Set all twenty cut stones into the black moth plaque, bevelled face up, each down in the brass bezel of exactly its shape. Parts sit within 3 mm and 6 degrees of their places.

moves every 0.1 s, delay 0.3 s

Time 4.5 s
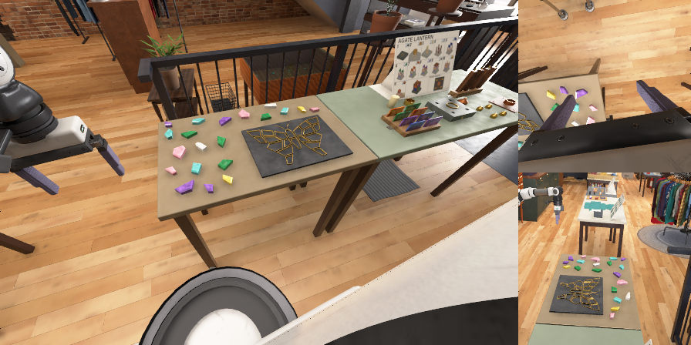C549 R412579313499600500408500460110e412541225

hold
B500499500
B502496499
B504491498
B505486498
B507481498
B509478497
B510474496
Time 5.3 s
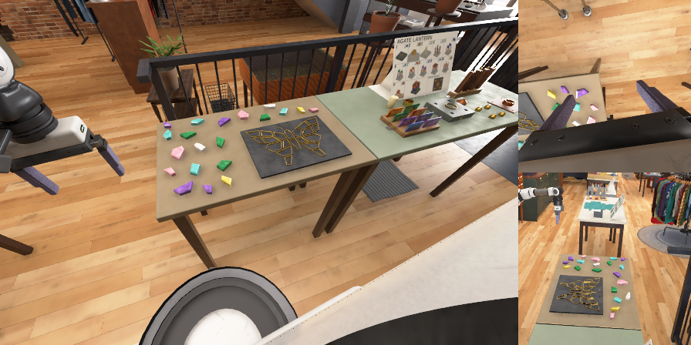C549 R412579313500600500408500460110e413541226

B511470495
B513467494
B514464494
B515462494
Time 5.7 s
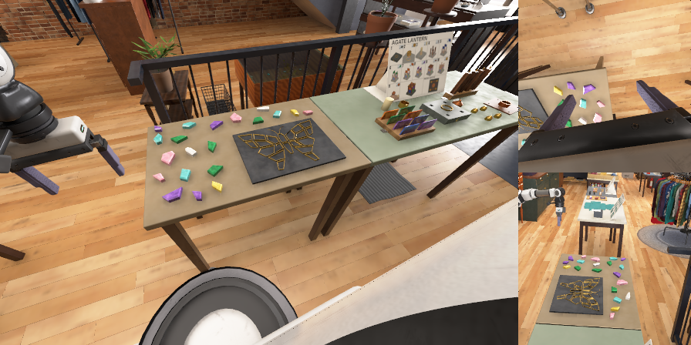C549 R412579313500600500408500460110e414541226

B515460494
B516458493
B517456493
B517455493
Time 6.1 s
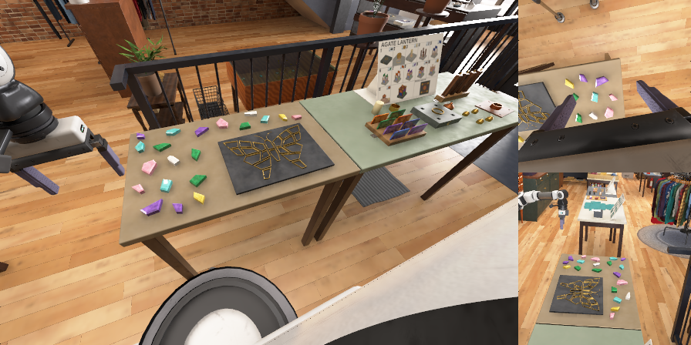C549 R412579313499600500408500460110e414541227

B517455493
B517456493
B517457493
B516458493
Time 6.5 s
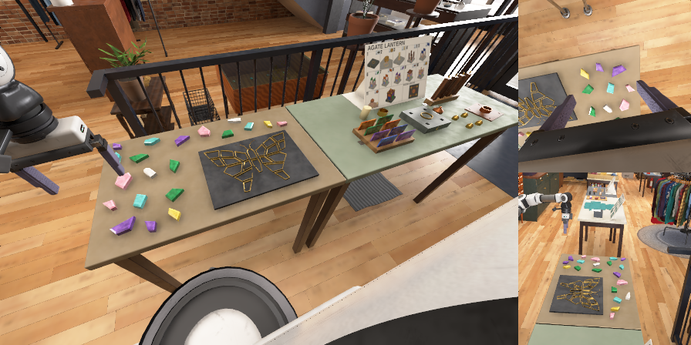C549 R412579313499600500408500460110e414541227

B516459494
B515461494
B514464494
B513467495
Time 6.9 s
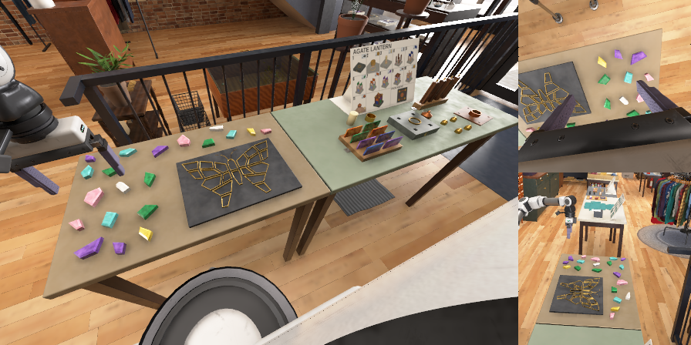C549 R412579313499600500408500460110e414541227

B512470495
B510473496
B508477496
B507482497
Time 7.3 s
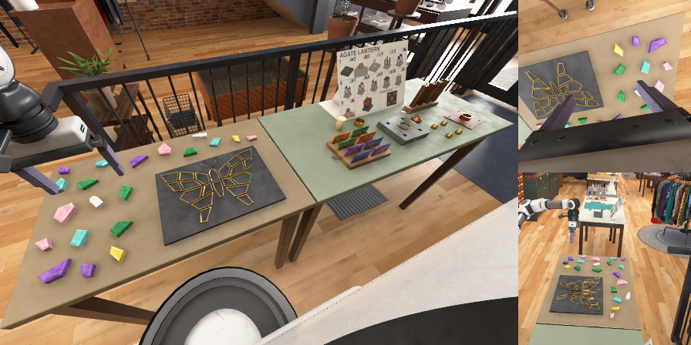C549 R412579313499600500408499460110e413541226

B506486498
B504490499
hold
hold
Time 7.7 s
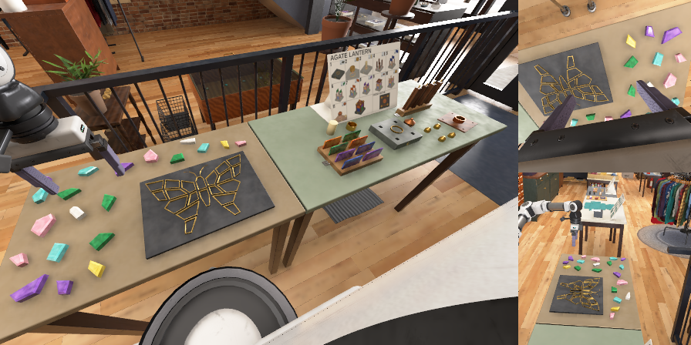C549 R412578313499600500408499460110e412541226

hold
hold
hold
hold
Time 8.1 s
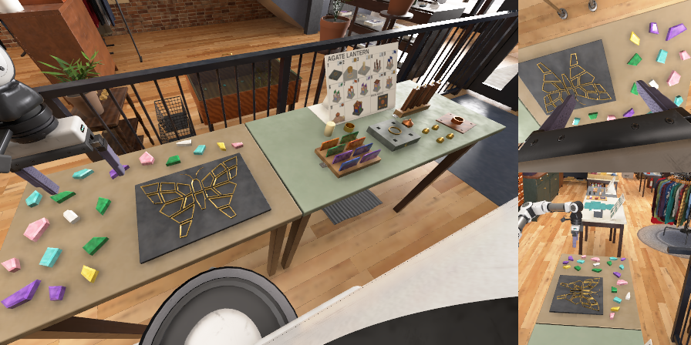C549 R412579313499600500408500460110e412541225

hold
R496503499500495500460
R492508498500488500460
R484515495500476500460
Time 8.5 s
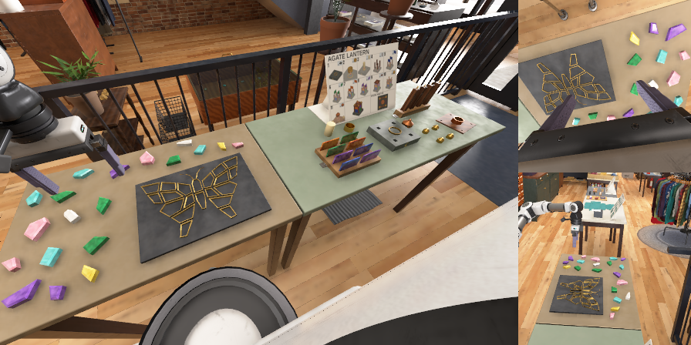C549 R412579313499600500408500460110e412541225

R476520493500466500460
R472523493500461500461
R472524493500460500500
R472525492500460500500e503499493
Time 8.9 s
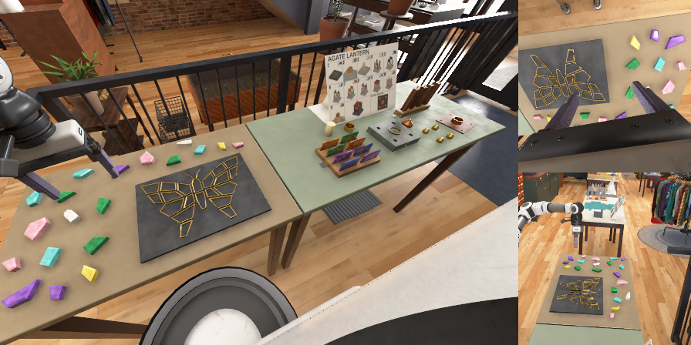C549 R407583311500600500422500438083e412542222

R471525492500459500500e501502495
R471525492500459501500e495516496
R472525493500459501500e494518497
R472525492500459500500
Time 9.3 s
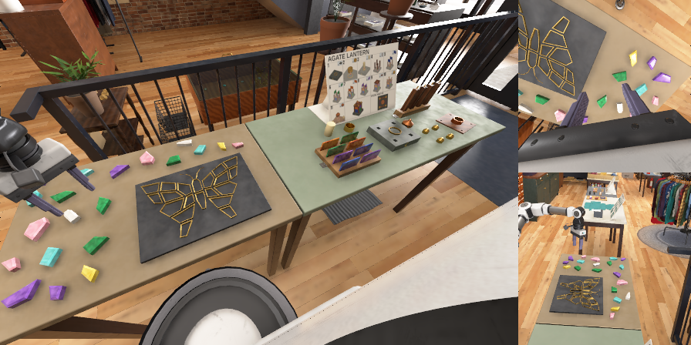C549 R395593308500600500470500405051e413542220

R472524492500459500500
R472525492500459501500
R472525493500459501500
R471525493500460500500
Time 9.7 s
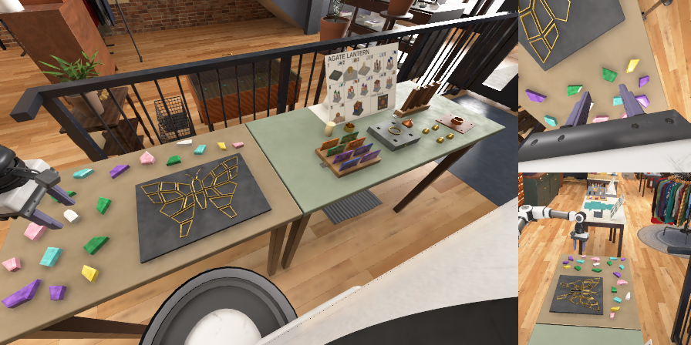C549 R382604305500600500530500405051e411548219

R471525493500460500500
R472525492500459501500
R472524492500459501500
R473524493500460501500
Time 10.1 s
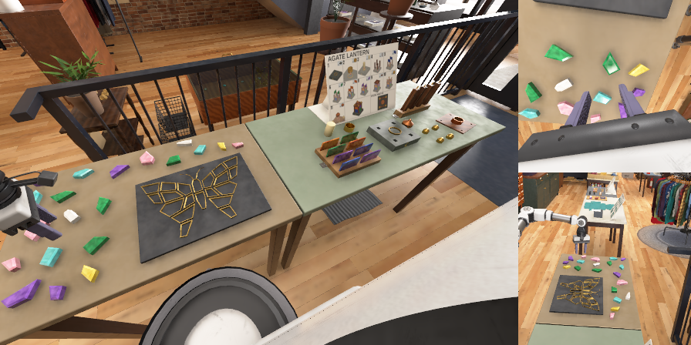C549 R370615302500600500579500439051e409552221

R474523493500463500500
R480517494500472500500
R488510497500483501500
R495507499500492501500
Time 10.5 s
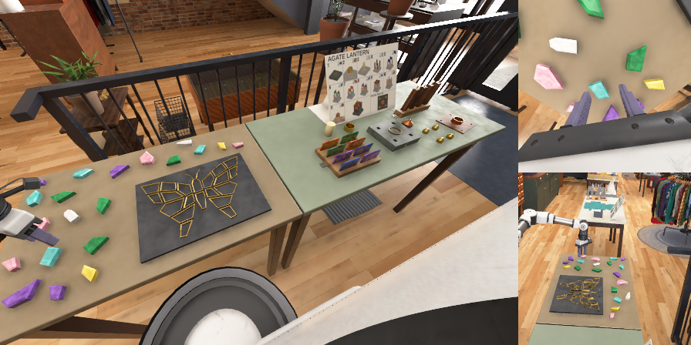C549 R358626298500600500600500494051e407556225

R499506499
R500504500
hold
hold
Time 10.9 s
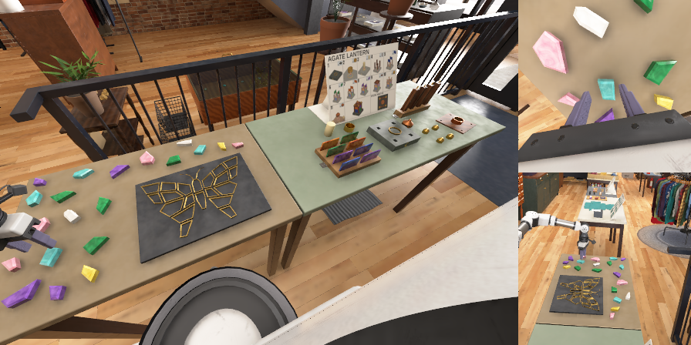C549 R354630297500600500599500517051e407558226

hold
R502505499
R504510498
R504513498
R502513500
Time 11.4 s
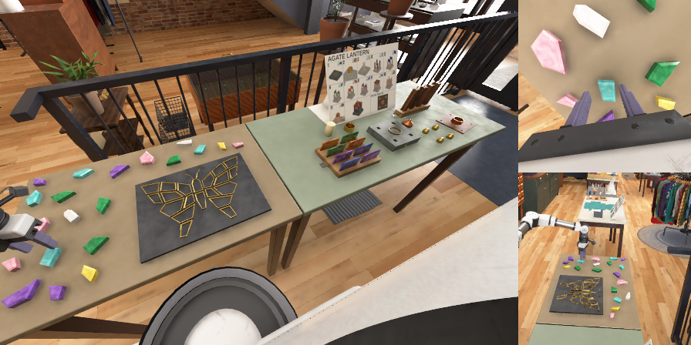C549 R354631297500600500599500517051e407558225

R500512501
R500510501
R500506500
hold
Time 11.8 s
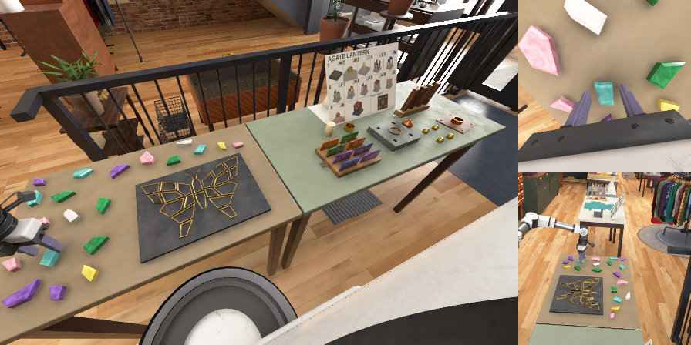C549 R355636297500600500599500517051e406561225

hold
R500500499500500500468
hold
R500500500
hold
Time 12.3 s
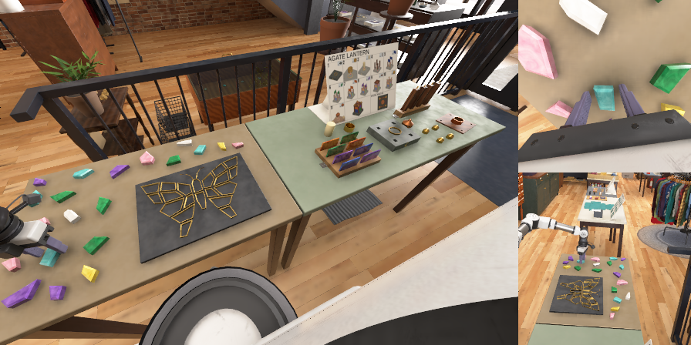C549 R355638297500600500599500517051e406561225

hold
hold
hold
hold
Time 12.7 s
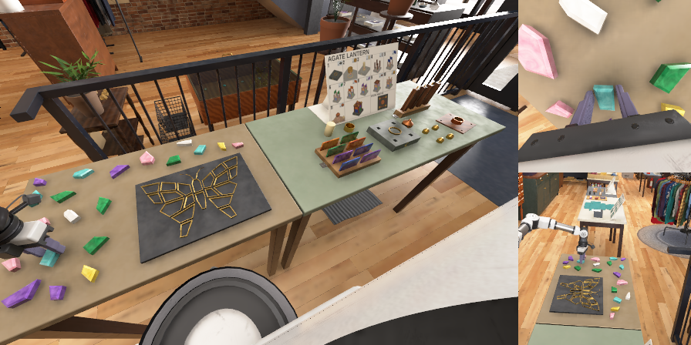C549 R355638297500600500599500517032e406561225

R500492500
R501483501
R507478505500502500500
R516478511500504500500
R530482521500506500500
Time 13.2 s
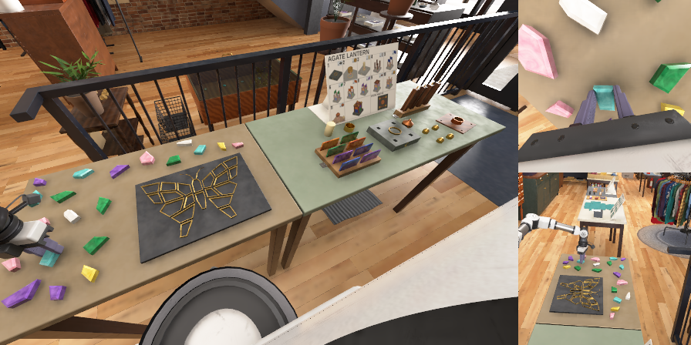C549 R355636297500600500599500517031e407560225

R544489530500509500500
R552495536500511500500
R554498538500512499500
R554499538500512499500
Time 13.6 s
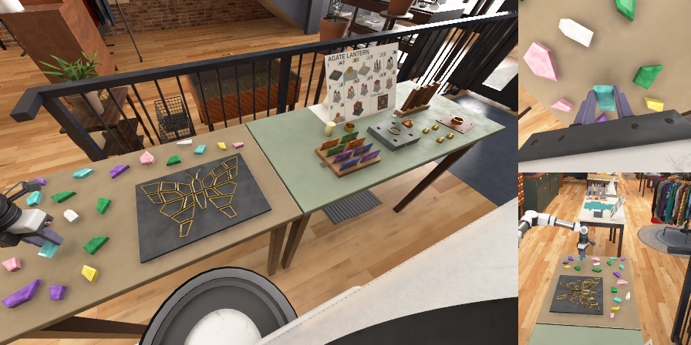C549 R364628303499600500600501510031e408554226

R554500538500512499500
R554500538500512500500
R554500537500512500500
R554500537500511499500
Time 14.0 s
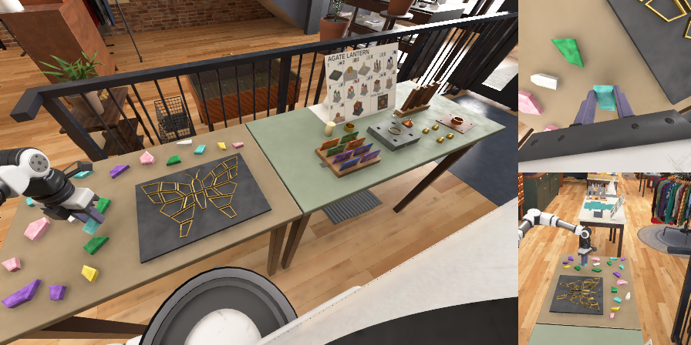C549 R387627319500600500600500492031e406552235

R554500537500511499500
R554500538500512500500
R554499538501512500500
R554499537501512500500
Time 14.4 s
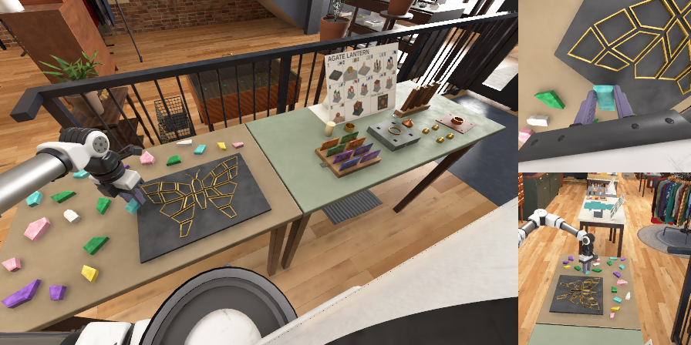C549 R410628335500600499597500475031e406551250

R554500537500512500500
R554500538500512500500
R554501538500512499500
R553501536501511499500
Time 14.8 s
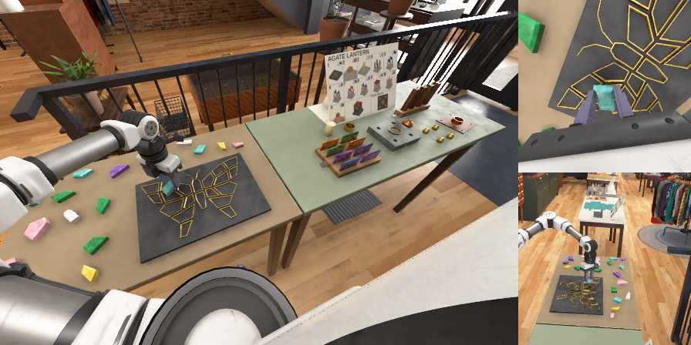C549 R434627352499600500591501458031e409551270

R549502534501510500500
R536502525501508500500
R522502515500505500500
R510504507
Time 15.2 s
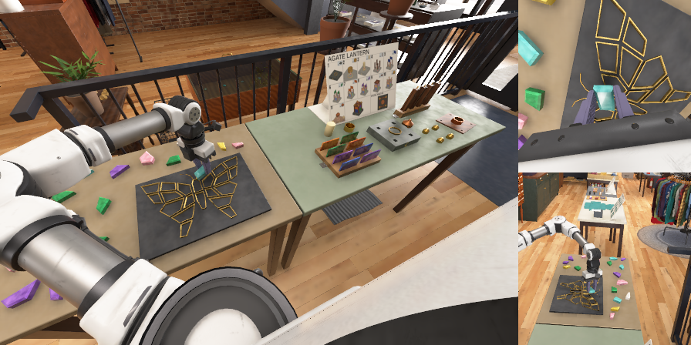C549 R456628367500600500583500444031e417554291

R503507502500501500500
R499507500
R499505500
hold
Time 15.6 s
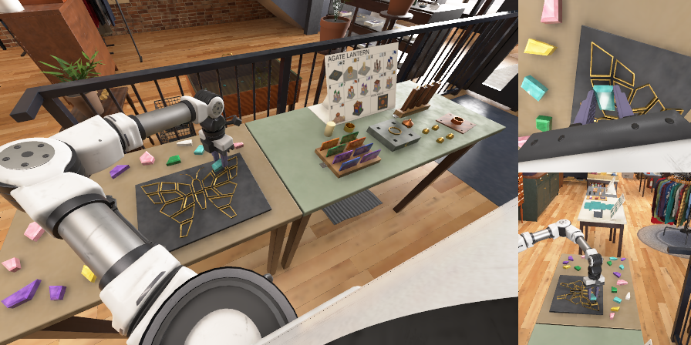C549 R465630373500600500579500438031e420555297

hold
hold
R498502501
R496505503
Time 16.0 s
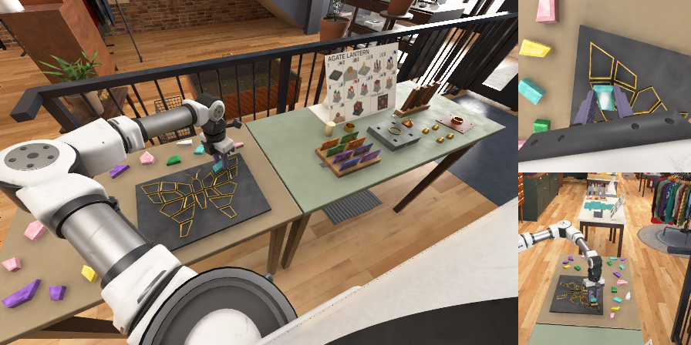C549 R465631373500600500578500438031e420556297

R497507503
R499507501
R500507500
R500507499
hold
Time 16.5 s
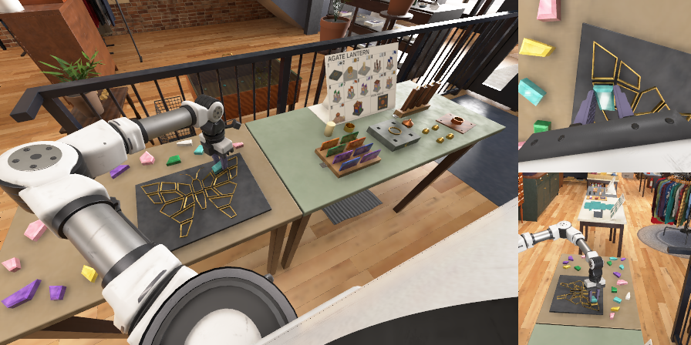C549 R464634374500600500579500438031e420557298

R500501500
R500501500
hold
R500501500500500500510
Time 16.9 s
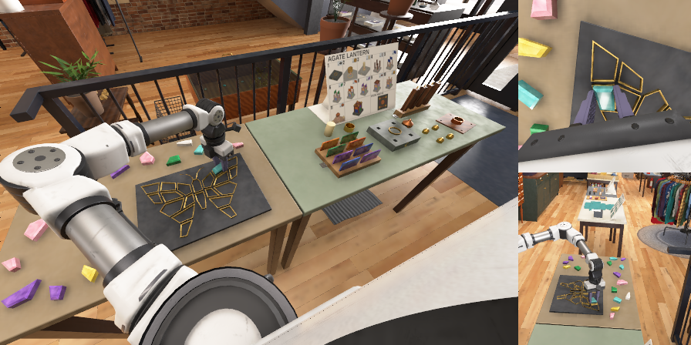C549 R464636374500600500579500438031e420558298

R500501500500500500508
hold
hold
hold
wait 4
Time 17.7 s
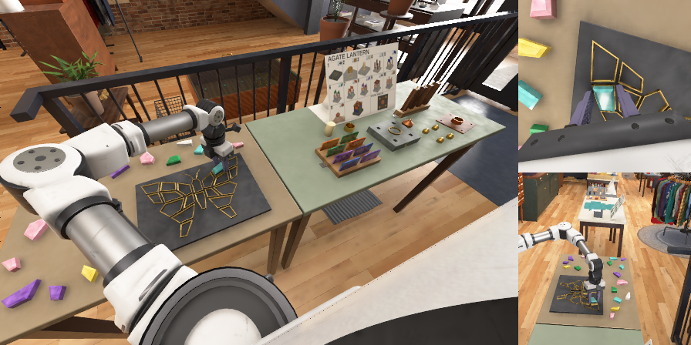C549 R464636374500600500579500438041e420558298

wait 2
R500491500
R500482501500501500500
R500485503500505500500
R499493507500511500503
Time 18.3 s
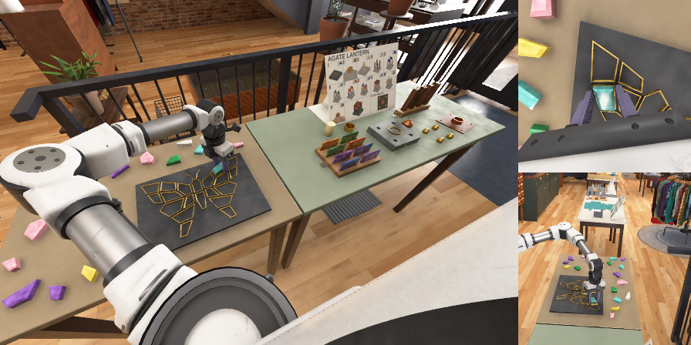C549 R464636374500600500579500438039e420558298

R498496515500522500500
R498494521500532500500
R498496524500537500500
R497499525500539500500
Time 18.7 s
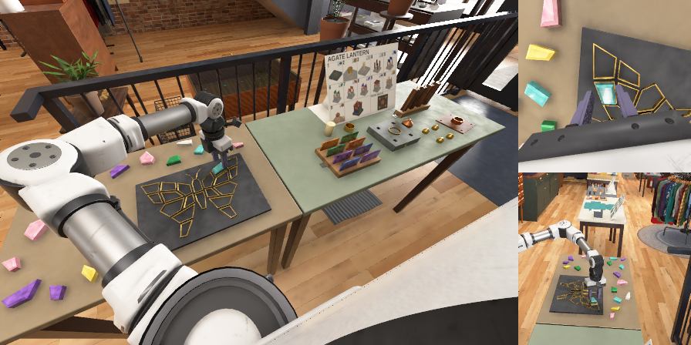C549 R463630377500600500571500429039e421557299

R497500525500540500500
R497500525500540500500
R497500525501539500500
R497500526501539500500
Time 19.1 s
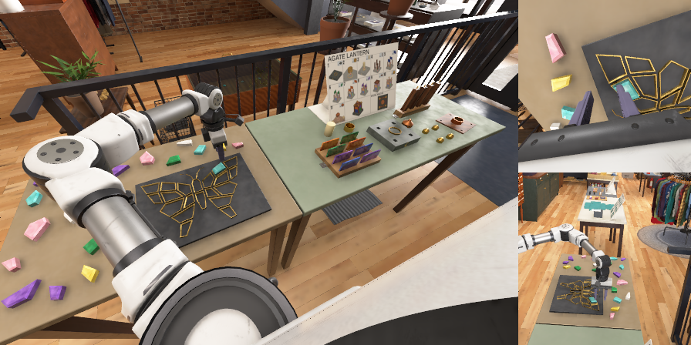C549 R462629387500600500523500403042e426561306

R497501526500540500500
R497502525500540500500
R497504524501538500500
R497506523501536501500
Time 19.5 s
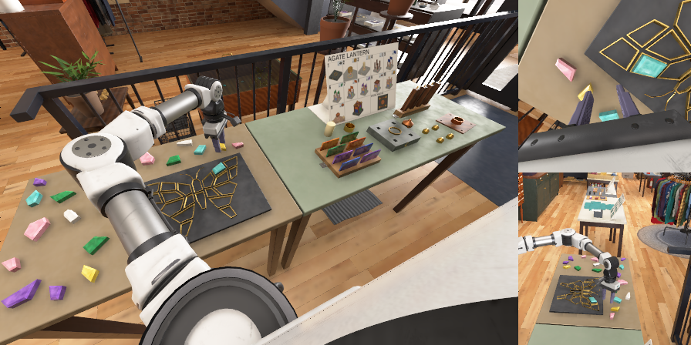C549 R461629398500600500466500406042e432565314

R498506517500527501500
R499505510500517500500
R499505505501508500500
R500505502
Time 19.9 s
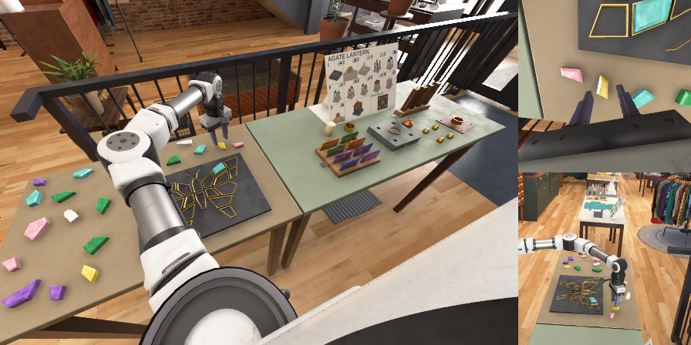C549 R460631408500600500422500437042e440568320

R500504500
hold
hold
hold
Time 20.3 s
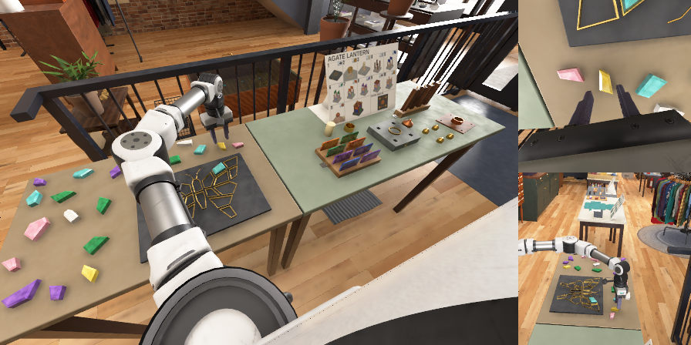C549 R460633409500600500416500446042e441570321

R499506500
R498513499500501500500
R499515499
R500511500
R500506500
